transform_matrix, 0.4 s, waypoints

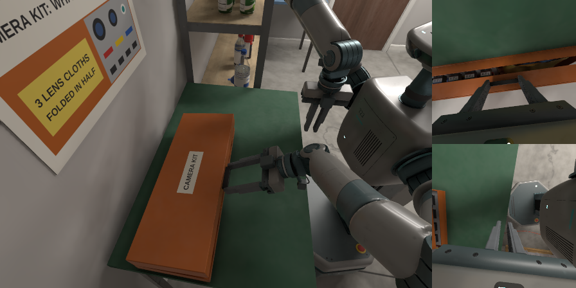R 301 -43 947, 0 0 -100, -96 26 0, 19. L 598 95 893, 81 -22 -54, 26 97 0, 80. Base. Camera 668 466 1503, -5 -65 -76, -100 10 -2
right matrix: -0.263 -0.965 -0.001 0.301 -0.965 0.263 -0.001 -0.043 0.001 0.000 -1.000 0.947; gripper: 0.019
left matrix: -0.523 0.259 0.812 0.598 0.140 0.966 -0.219 0.095 -0.841 -0.001 -0.542 0.893; gripper: 0.080
base: 0.000 0.000 0.000

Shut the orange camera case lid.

right matrix: -0.263 -0.965 0.000 0.301 -0.965 0.263 -0.001 -0.043 0.001 0.000 -1.000 0.947
left matrix: -0.515 0.260 0.817 0.597 0.138 0.966 -0.220 0.095 -0.846 0.000 -0.533 0.882; gripper: 0.074
